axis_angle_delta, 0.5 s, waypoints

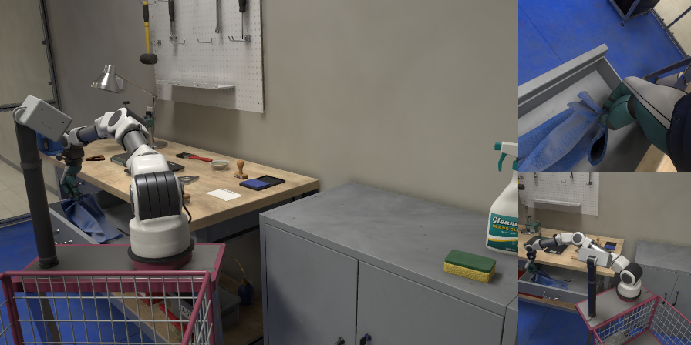R 844 399 111, -19 -41 -89, 38 81 -45, 0, tips 19 42 124, 18 58 127, 4 51 124, -12 48 121. Camera -820 -439 684, 96 6 -28, 6 -100 -3

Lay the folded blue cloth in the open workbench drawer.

position: 2.1 1.4 -4.0; rotation: -0.50 0.16 0.85 2.7; thumb: 0.0 2.5 -1.3; index: 0.1 -2.2 -0.9; middle: 0.1 -0.5 -0.3; ring: 0.0 0.0 0.0
